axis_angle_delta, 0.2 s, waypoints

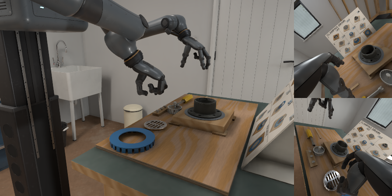R 411 97 133, -9 14 -99, 90 44 -2, 11, tips 17 26 107, 25 63 108, 6 44 75, -13 40 67. L 484 416 209, 1 -1 -100, -99 17 -1, 96, tips 17 10 123, 28 -100 125, 6 -104 125, -13 -40 66. Base. Camera 691 -535 319, -41 87 -27, 91 42 0

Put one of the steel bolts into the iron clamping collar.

right position: -1.2 5.2 -3.2; rotation: 0.52 0.11 0.85 3.3; gripper: 0.6; thumb: 0.0 0.4 0.0; index: 0.0 -0.2 0.0; middle: 0.0 0.0 0.0; ring: 0.0 0.0 -0.1
left position: 0.0 0.0 0.0; gripper: 9.6; thumb: 0.0 0.0 0.0; index: 0.0 -0.4 -0.2; middle: 0.0 0.0 0.0; ring: 0.0 0.0 0.0
base: 0.0 0.0 0.0
